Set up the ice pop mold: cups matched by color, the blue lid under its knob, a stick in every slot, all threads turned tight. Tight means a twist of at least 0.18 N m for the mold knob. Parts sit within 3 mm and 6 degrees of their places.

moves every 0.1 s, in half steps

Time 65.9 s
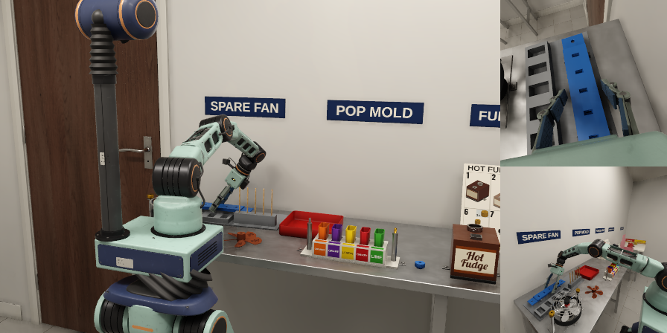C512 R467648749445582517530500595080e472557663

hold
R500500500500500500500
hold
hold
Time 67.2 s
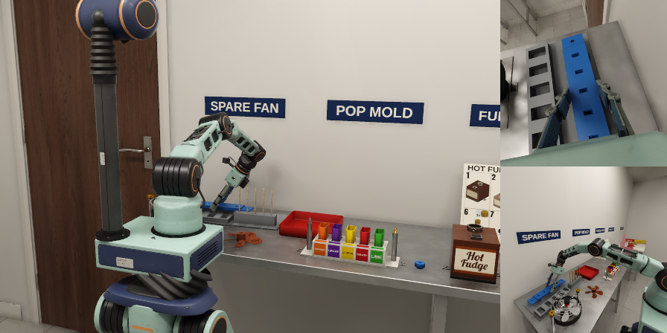C512 R467645749445582518531500595057e472555662

R503424498500514500500
R506406495500524500500
R516396491500530500500
R522400486497532500500
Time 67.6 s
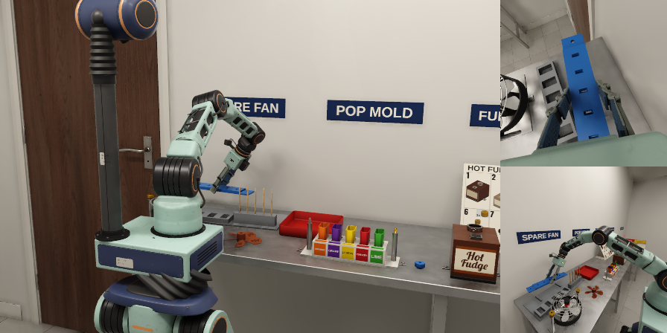C512 R469625748450582528549499587057e467537656

R530410480498534501500
R537420476500534500500
R545432470500534500500
R550442466498536501500
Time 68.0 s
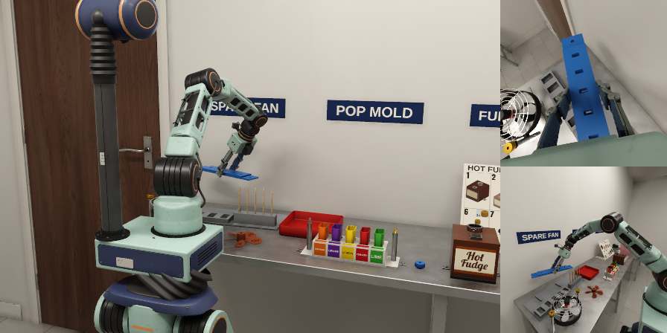C512 R478608742459582540570500571057e464520646

R555454463498536501500
R559462459500536500500
R561472458499534498500
R564478456499536498500
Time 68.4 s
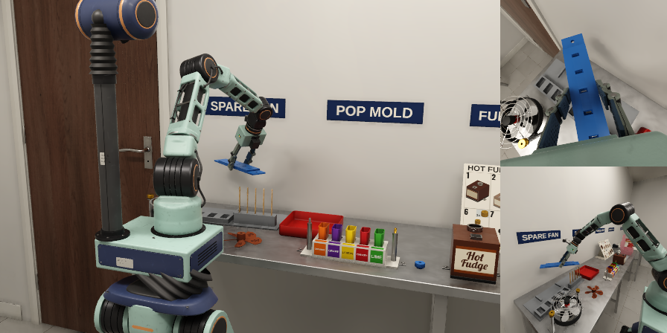C512 R491600733472582550587500549057e462509635

R566486455500536500500
R566492455500536500500
R566494455500536500500
R561498455497534500500
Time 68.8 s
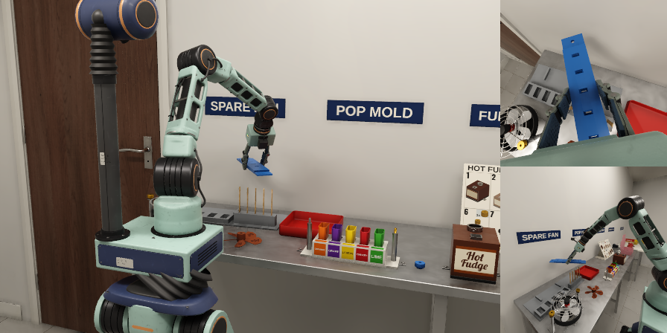C512 R506599723487582556597500523057e461503627

R563502454497536500500
R559502455500536500500
R558504453500536500500
R556506454500536500500
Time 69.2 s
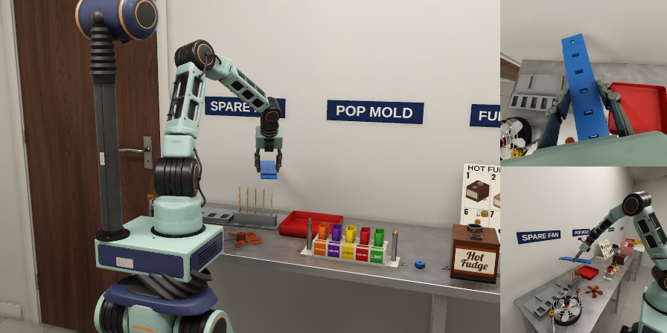C512 R519600713503582557600500495057e460499622

R554508458499536498500
R553508457499536498500
R550510454500536500500
R549512452500536500500
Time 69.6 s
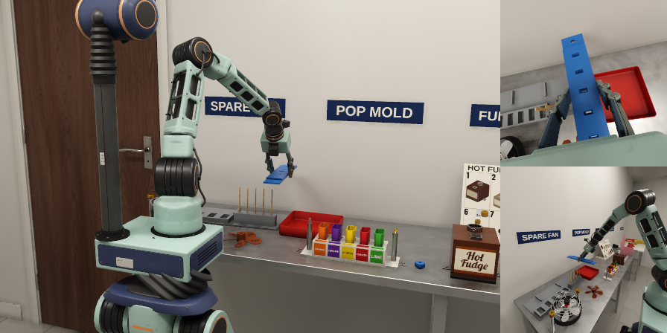C512 R530602703519582554595500468057e459498619

R546510454500536500500
R545508453500536500500
R544508448500536500500
R544506445499536498500
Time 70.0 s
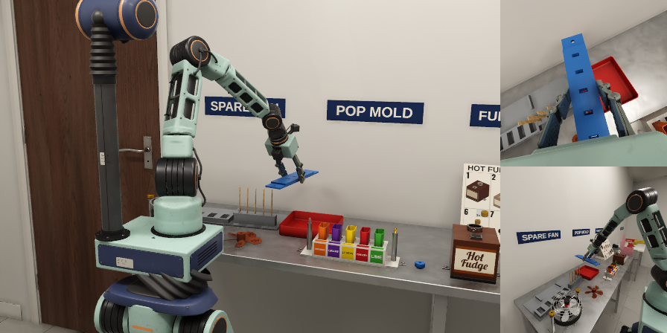C512 R540604692533582547582500443057e457497618

R543506444499536498500
R540506443498536501500
R542506442498536501500
R539506442500536500500
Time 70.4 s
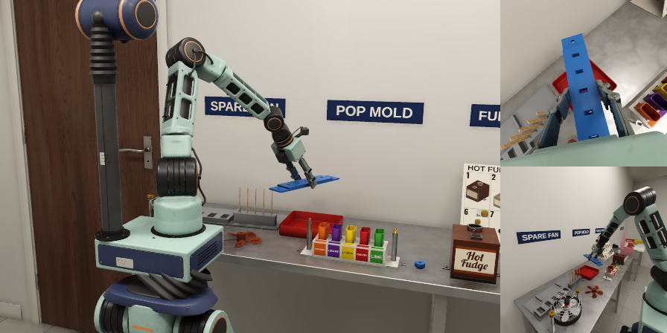C512 R550605680544582536563500423057e453499621

R538508440499536498500
R537510439499536498500
R536510441500536500500
R538512440500536500500
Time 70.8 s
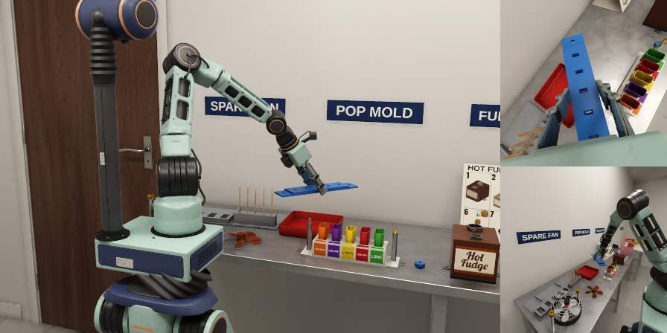C512 R558607666553582523540500408057e450503628

R538514440499536498500
R536516441499536498500
R535516440500536500500
R537516439500536500500
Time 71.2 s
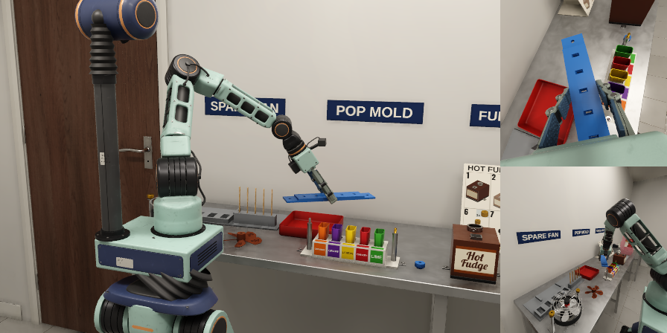C512 R566611653557582507513500401057e449511638

R535516440500536500500
R535518443500536500500
R535520443499536498500
R535520443499536498500
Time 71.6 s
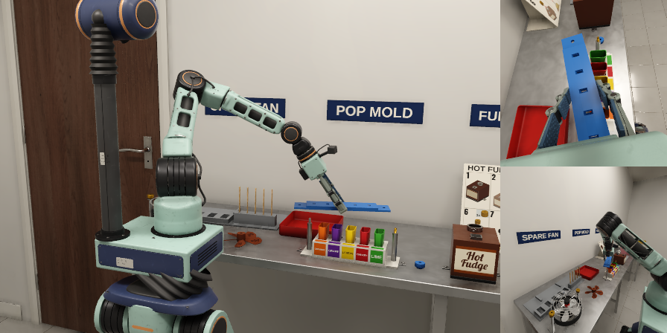C512 R574615640557582491485500401057e452523649

R533520444500534500500
R530520449500530500500
R520520463499522498500
R510520480499512498500
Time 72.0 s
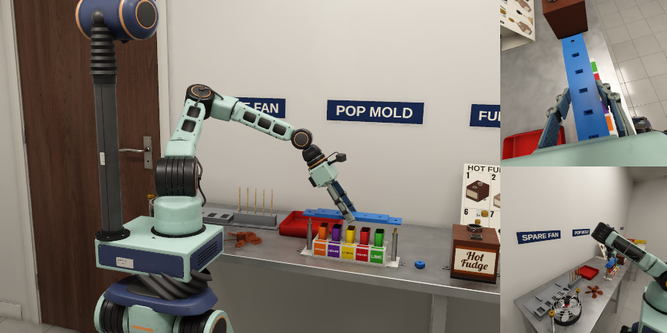C512 R580620630554582480466500406057e459534656

R504512492
hold
hold
R498500501
hold
